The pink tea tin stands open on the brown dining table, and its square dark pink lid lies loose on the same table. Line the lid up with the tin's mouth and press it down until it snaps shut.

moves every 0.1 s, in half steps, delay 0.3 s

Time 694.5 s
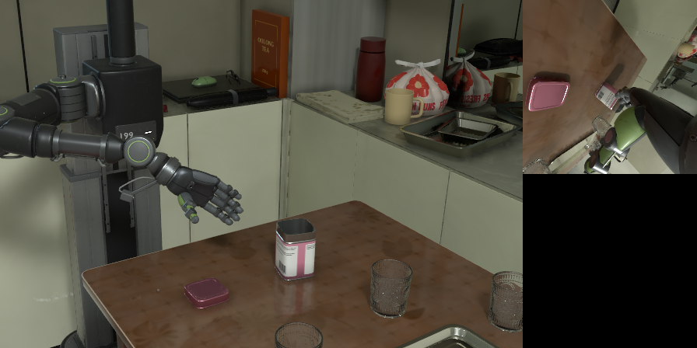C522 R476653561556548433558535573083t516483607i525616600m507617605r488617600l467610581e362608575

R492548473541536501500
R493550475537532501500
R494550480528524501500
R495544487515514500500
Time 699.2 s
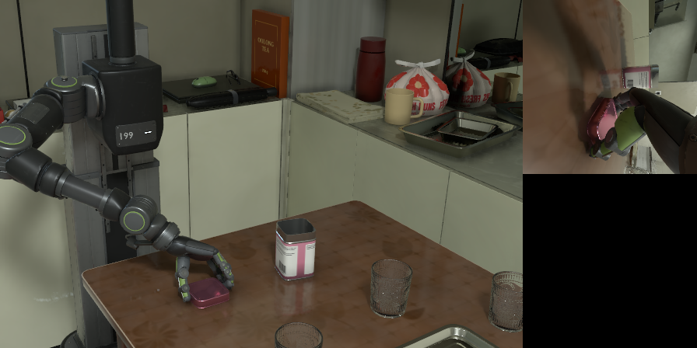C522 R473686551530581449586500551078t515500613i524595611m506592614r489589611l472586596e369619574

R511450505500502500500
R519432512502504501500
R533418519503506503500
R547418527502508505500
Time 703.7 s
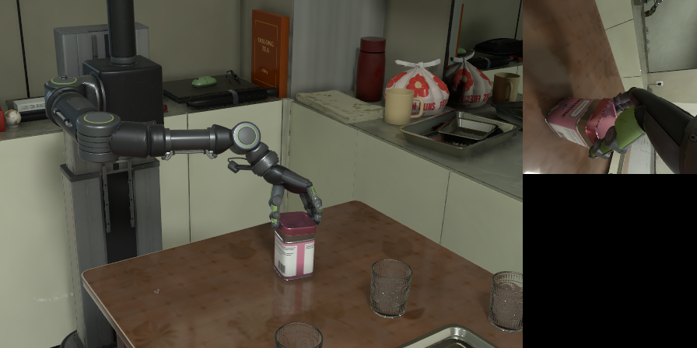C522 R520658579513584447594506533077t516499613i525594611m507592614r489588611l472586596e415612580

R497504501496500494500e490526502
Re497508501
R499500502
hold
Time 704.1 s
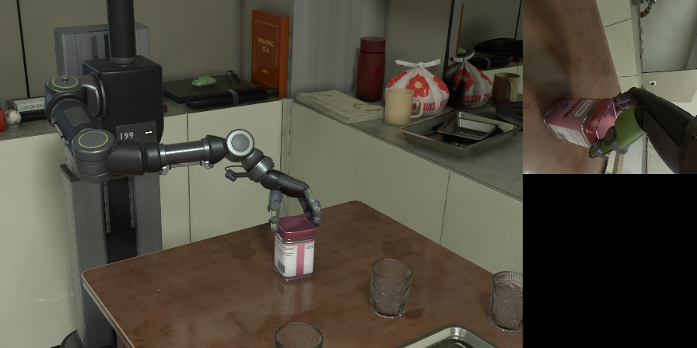C522 R520660578519581444595501532077t516499613i525594611m507592614r489588611l472586596e412623580

hold
hold
R499504502
R499512502e498516504
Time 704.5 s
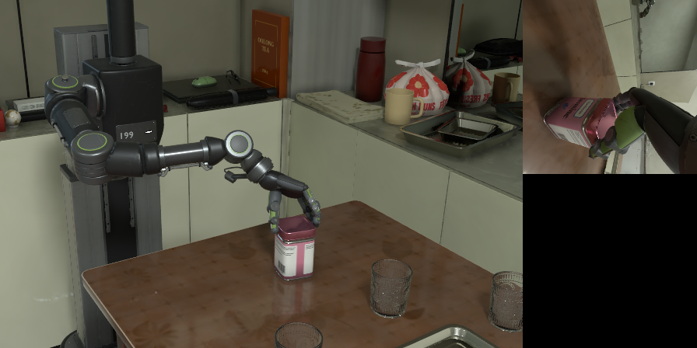C522 R520661578519580444595500533077t516499613i525594611m507592614r489588611l472586596e412624581

R499518502501500498500e497526507
R500522500t503523501e497526507
R500526500e497524507
R501528498e496526509
R499528497t506524502i500493502e498516505
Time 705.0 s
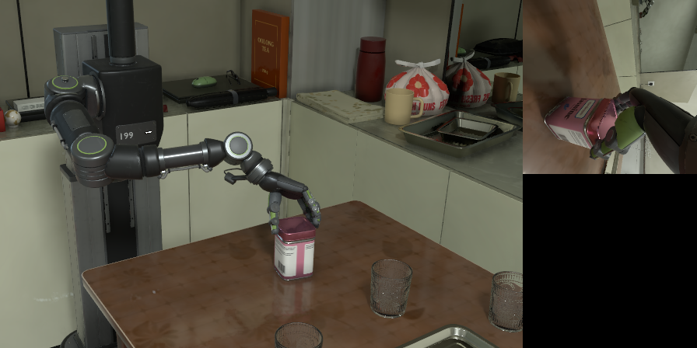C522 R520661579520580444595499533077t514500613i524594611m506592614r489588611l472586596e412627581

R499526497t504526502i501492502m501489500
hold
hold
R500508496t503513502i500495501m500494500l500501500e500510504
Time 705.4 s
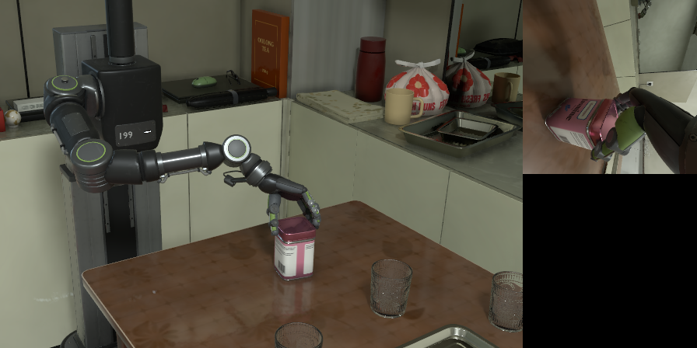C522 R520662579521580444594498533078t512499613i523595611m506592614r489588611l472586596e411630582

R500494496t501500500i500499500m500499500l500501500e501514507
R500492496t500499500i500501500m500501500r500501500e499512506
Rt499500500m500502500r500502500l500501500
Rt499500499i500503499m500503500r500503500l500502499
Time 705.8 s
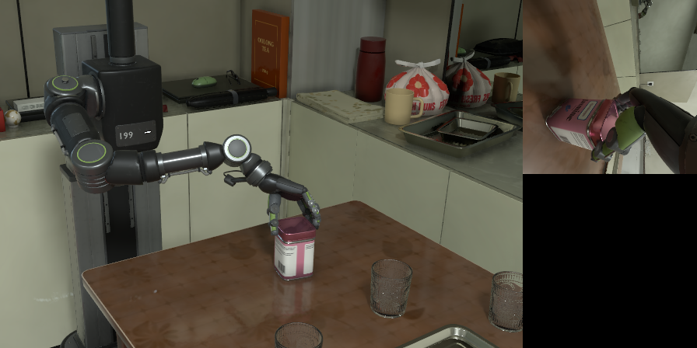C522 R520662579520580444594499533080t512498613i524596611m506592614r489588611l472586596e412630583

Rt499499499i500503499m500503500r500504500l500503499
R501496503t502492495i500510495m500513498r500509500l500509496
R499490502t503487495i501515491m500517494r500519494l498514492e502508505
R499476502t503490496i501513492r500520491l497516490e502508505
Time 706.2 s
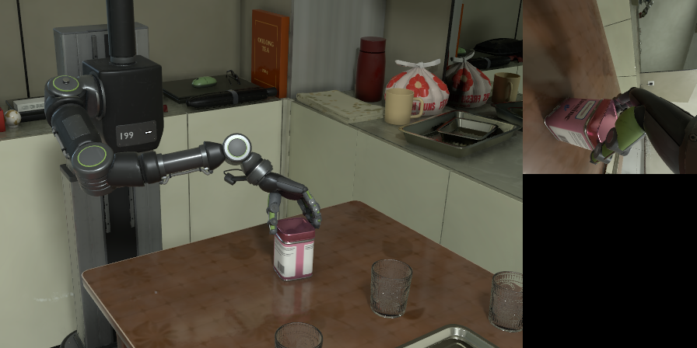C522 R520661578520580444595499533083t512495612i524597611m506594614r489590611l471588596e412632583

R496462505t502497499i501507495m501510495r500513492e504500502
R490440507t502501500r500508495
R483424508r500504496l499503497
R471422511r500504497l500502498
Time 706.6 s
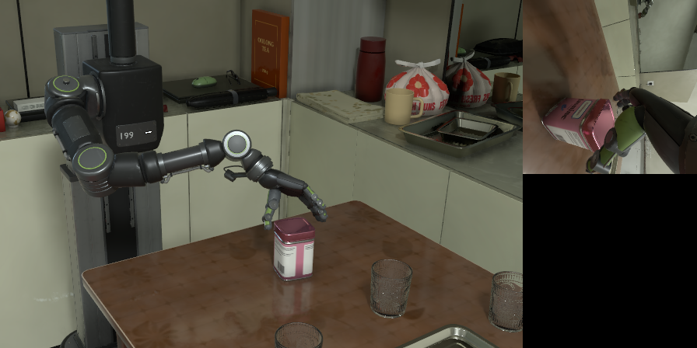C522 R520658578520581444595499533083t515484607i524611603m506610609r489608607l469603588e412633584

R462432516r500503498
R460450517r500499499
R465468515r500504497
R479486508r500505497
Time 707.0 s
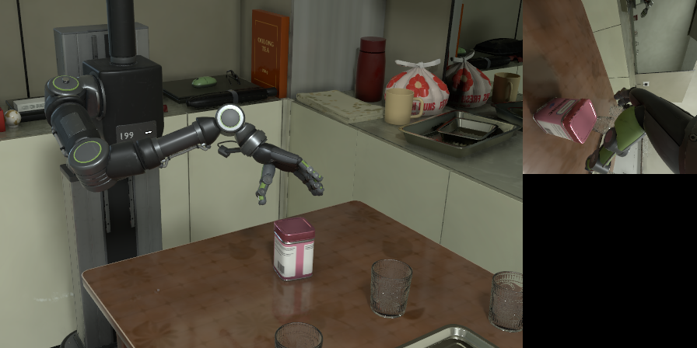C522 R515643580520580444594499533083t516486607i525612602m507614607r489611606l469606585e411629582

Rr500505496
Rr500504497
hold
hold
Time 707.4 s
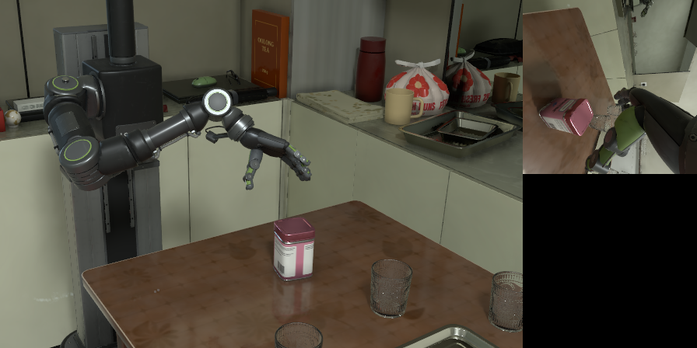C522 R509638583520580444595499533083t516486607i525612602m507614607r489612605l469607584e408627579

hold
Rr500502498
Rr500503498
Rr500503497
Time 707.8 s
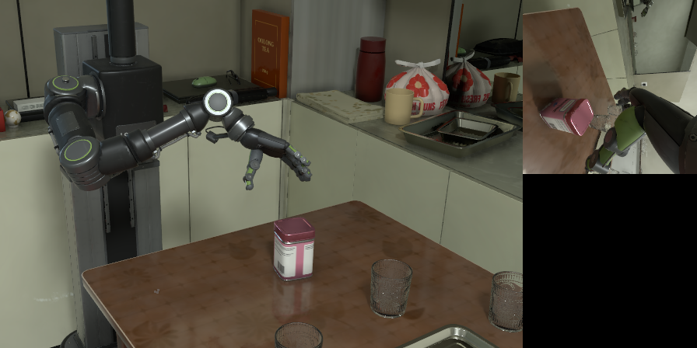C522 R510638583520580444595499533083t516486607i525612602m507614607r489612605l469607584e408627579

hold
hold
hold
hold
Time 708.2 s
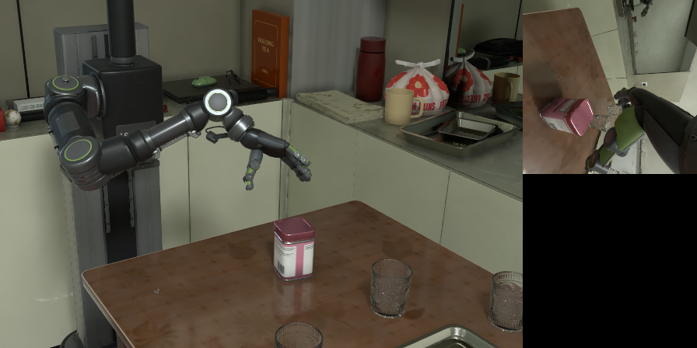C522 R510638583520580444595499533083t516486607i525612602m507614607r489612605l468607584e408627579

done
